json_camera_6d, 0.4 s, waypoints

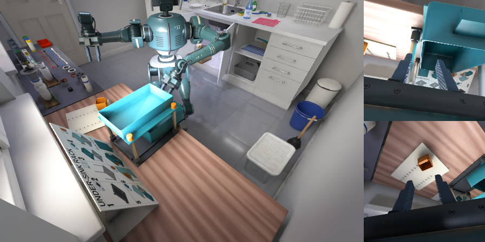R -517 -366 1007, 2 90 44, 100 -3 2, 42. L -112 -149 1009, -51 84 16, 68 52 -52, 47. Base. Camera 742, 0 -70 -71
{"right": {"position": [-0.517, -0.366, 1.007], "rotation": [-0.027, -0.438, 0.898, 1.000, -0.025, 0.017], "gripper": 0.042}, "left": {"position": [-0.112, -0.149, 1.009], "rotation": [0.521, 0.155, 0.839, 0.682, 0.516, -0.519], "gripper": 0.047}, "base": [0.000, 0.000, 0.000]}

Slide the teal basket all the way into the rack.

{"right": {"position": [-0.517, -0.367, 1.007], "rotation": [-0.027, -0.439, 0.898, 1.000, -0.025, 0.018], "gripper": 0.042}, "left": {"position": [-0.036, -0.158, 1.026], "rotation": [0.527, 0.177, 0.831, 0.669, 0.518, -0.534], "gripper": 0.079}, "base": [0.000, 0.000, 0.000]}
